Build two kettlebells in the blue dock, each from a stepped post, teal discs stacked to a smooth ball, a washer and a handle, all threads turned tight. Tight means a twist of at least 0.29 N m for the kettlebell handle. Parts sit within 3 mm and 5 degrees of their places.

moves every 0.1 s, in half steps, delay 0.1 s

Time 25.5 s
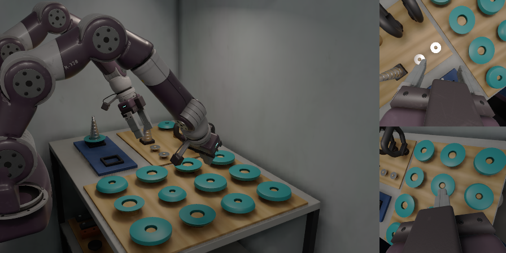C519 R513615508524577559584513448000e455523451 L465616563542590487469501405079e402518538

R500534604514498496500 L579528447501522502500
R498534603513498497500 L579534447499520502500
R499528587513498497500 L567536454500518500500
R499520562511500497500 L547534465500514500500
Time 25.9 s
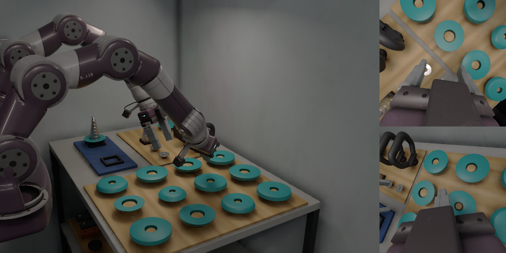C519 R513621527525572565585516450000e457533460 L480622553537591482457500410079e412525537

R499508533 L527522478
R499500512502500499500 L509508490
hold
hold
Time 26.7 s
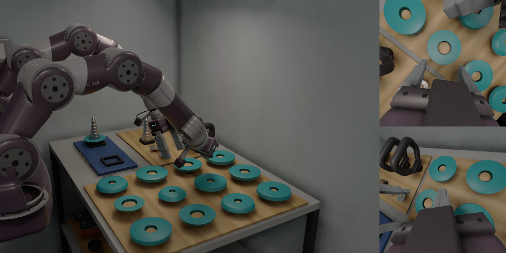C519 R513625536525568568586517451000e458539464 L487627549535591480450500413079e418531536

L499498498
R496506499 L503506497
R492518500 L505516495
R492530500 L507526496
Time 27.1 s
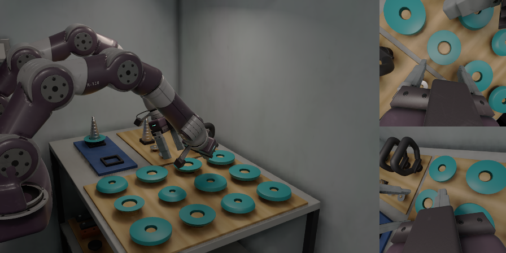C519 R513626536525568568586517451000e458540465 L488628549535591480451500413079e419532536

R492534500 L507532496
R492534500 L505532495
R496528499e506522508 L501526496
R494518500e504514507 L503516497
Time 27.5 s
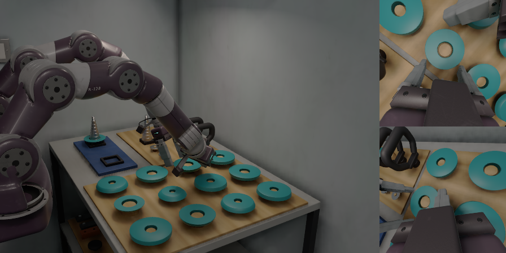C519 R511633537525568568586517451000e459545466 L489635548535591480451500413079e421537537

R491506504e498506506 L508510492
R488498505e495500503 L513500491
R486496504e497500503 L513498491
R484486506e493492504 L510484493
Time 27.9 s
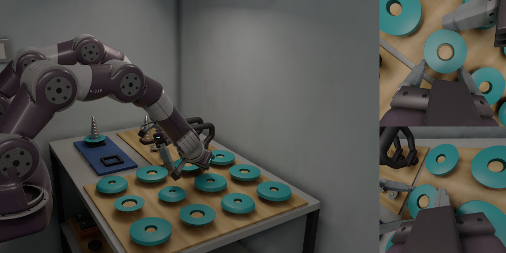C519 R510635537526569568585517451000e458546466 L491637547535592480450499413080e423539536

R483470508e493478502 L507466496e502494494
R464454519502494501500e497486503 L487444509501496496500e480462498
R435444538501488502500e483490501 L458432524499490496500e461440506
R415438553501486502500e463450521 L436428536499486496500e474464505
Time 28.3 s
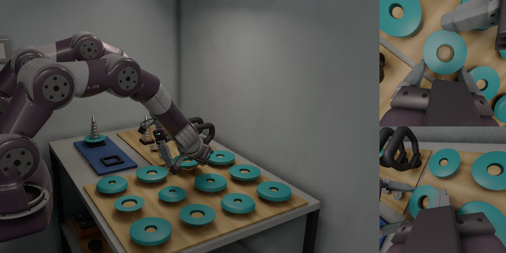C519 R509630539525568569586517452000e456542466 L489633548534592481451500413081e421535536

R402444562499486502500 L424436543499484498500
R397452565501484502500 L420442548499484498500
R396456567501482502500 L420448548499484498500
R394458566501480502500 L420454548501482498500
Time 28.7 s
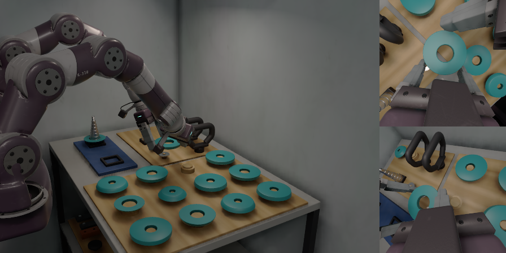C519 R490617552519569570591516461000e445530471 L469619558537592484460500408082e403520538

R392458566503480505500 L418456548501482498500
R391460565503482505500 L416460547501482498500
R389462565503482505500 L416462549501482498500
R389466565503480505500 L416466549501482498500
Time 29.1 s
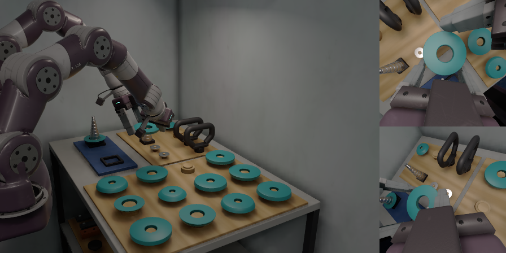C519 R473609564512569572594515470000e438527475 L452612568538592488470500405082e392513538

R389470565501480504500 L418468550501482498500
R389472565501480504500 L418472550500482500500
R387474564503480505500 L415474551501482498500
R385480563502480507500 L415480551501482498500
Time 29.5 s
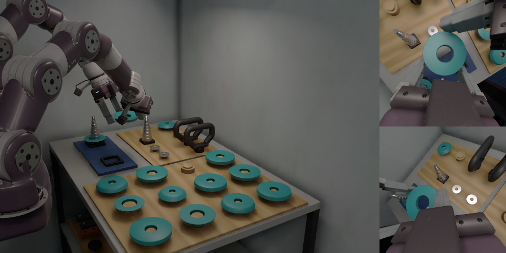C519 R453604578504569572597515481000e431525482 L432605579539592492481499402082e380509538

R385484563500480506500 L415486551502480499500
R387492562501480504500 L417496552502480499500
R390500559501482504500 L420504550501482498500
R408508547501484504500 L437512541500484500500
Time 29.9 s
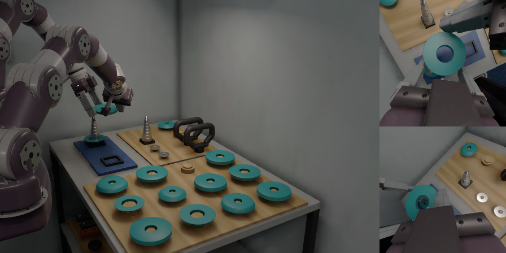C519 R430602594494569572599515494000e421532492 L409603592540591497494500400082e369508542

R431512531501488504500 L459516528502488501500
R455508514 L484512514502492499500
Re492512506 Le500494516
hold
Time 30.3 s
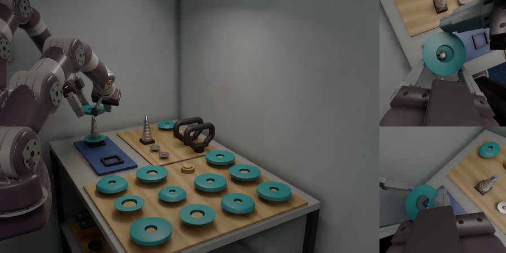C519 R421605600490569572599515499000e418537495 L399607597540592499499500400082e367509545

hold
L508496500
L508496500
hold
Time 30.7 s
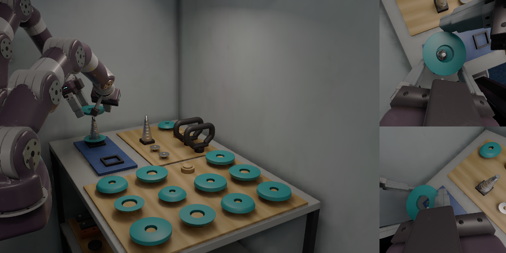C519 R421604600490568572599515499000e418537495 L399607597540592499499500400082e367508546

hold
R485510496 L509510498
R487526496 L508526500
R486548498 L508546500
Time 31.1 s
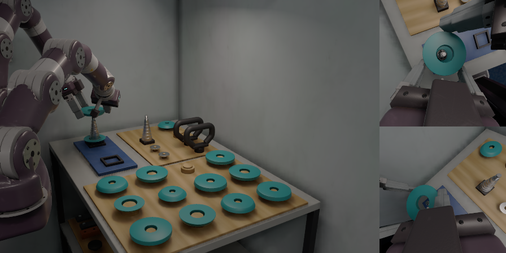C519 R421607600490568572599515500000e419538496 L399610597540592499499500400082e367510548

R486562498 L508562500
R487570496 L507570498
R485570496 L507568498
R487560496 L507558498
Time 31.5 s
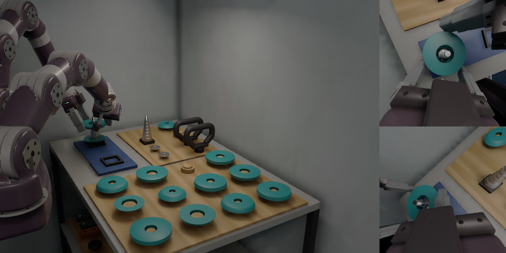C519 R421623601489569572599516500000e419548499 L399625598540592499500499400082e369517555

R487546496 L507544498502498499500
R485532494 L505532495
R487520494 L505520497
R487512496 L507508498
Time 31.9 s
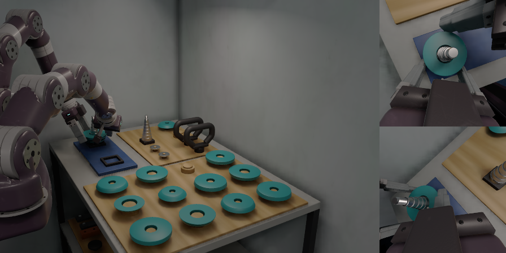C519 R421630600489569572599516500000e419554500 L399633597540592500500500400082e369522559

hold
L507496498
R487502494499498504500
hold
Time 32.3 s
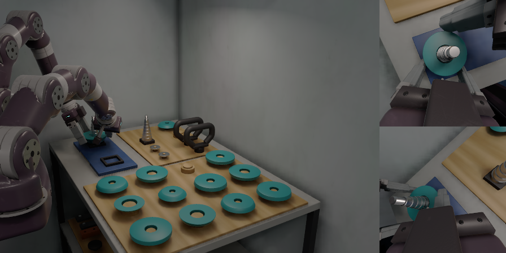C519 R421631601489568572599516500000e419555500 L399634598540592500501500400082e370523559

hold
R495502495 L497496497501500498510
R501504496 L488496497501500498506
R509502496 L480496498
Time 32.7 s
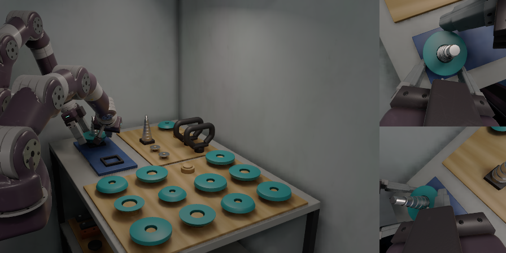C519 R421631600488569572599517500000e420555500 L398634598541591500500500400088e369523559

R516494496 L476494497
R511480497 L485474496
R505466495 L495448495
R505464489 L504420493
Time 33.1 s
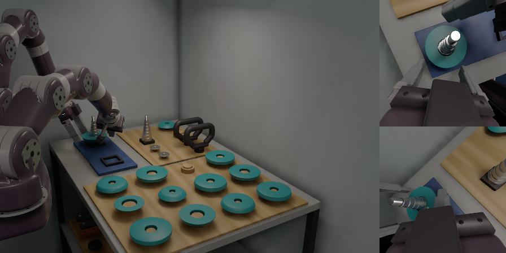C519 R423629601488569572599517501000e421555500 L395630597541591501501500400088e367521558

R510468480500502500500 L512400487500502500500
R524472465498506501500 L526398472500506500500
R539476449498510501500 L541408457498510499500
R553486430498512501500 L555432443498514499500
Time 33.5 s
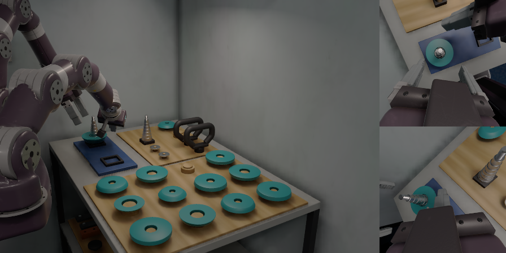C519 R427623595489569572598518497000e422547497 L399610594541591500498501400088e367510546

R563492416495514503500 L567456431498516499496
R569498409493514502500 L571482424498518499500
R569504407493516502500 L571500424500518500500
R567506407493516502500 L571512424501518498500
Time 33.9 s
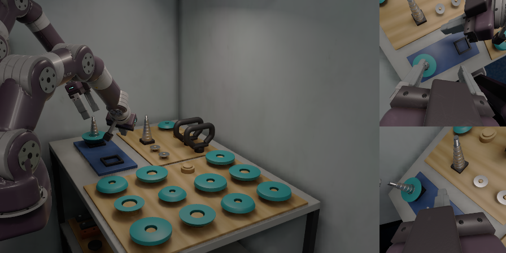C519 R440621578496571570597519487000e426539486 L413603579540592495486500401084e370504535

R567506407493516502500e524474451 L569520424499518498500
R569508407493516502500e524474457 L569528424498518499500
R569508407493516502500 L570532426498516499500
R569508407493516502500 L571534424499516498500
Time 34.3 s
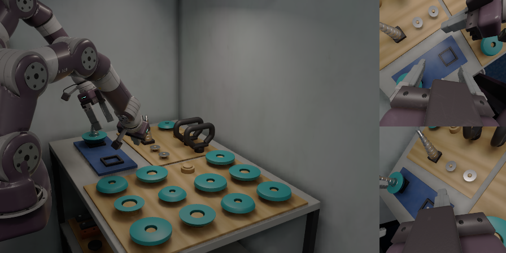C519 R457623556503574567594521473000e432533471 L430610562538592489472500404084e379506531

R569506407493516502500 L569536424501518498500
R570508405493516502500 L569540424501518498500
R569508407494516500500 L569542424499516498500e559526496
R569506407494516500500 L568542426499516498500e564528493
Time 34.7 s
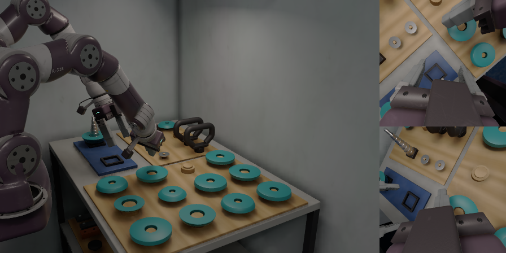C519 R470624538508576564590521463000e436531464 L443617547537592485462500408084e387509530

R566504411495516503500 L565542429501516498500
R554504426495514503500 L554536440501514498500
R540502447496510501500 L540524455499510498500
R521500470 L522512475499506498500
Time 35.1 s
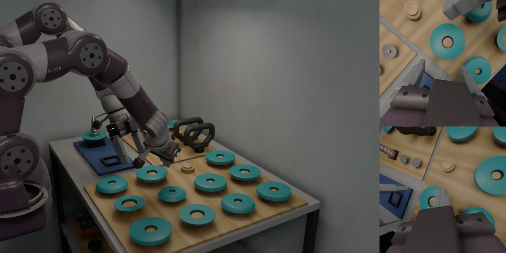C519 R484625520514579560585522453000e441528455 L457626533535592481452500413084e401516527

hold
hold
hold
hold
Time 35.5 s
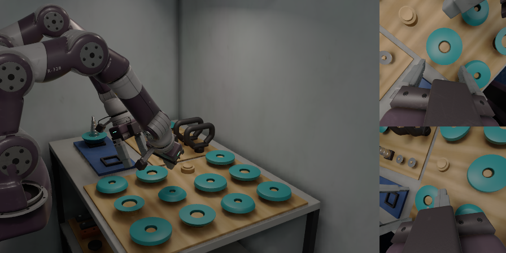C519 R484625519514579560585521452000e442528454 L458627532535591480451500413084e402517527

R496522501 L505520495
R493542502 L512538493
R496546501 L510544494
R496540499 L505538497
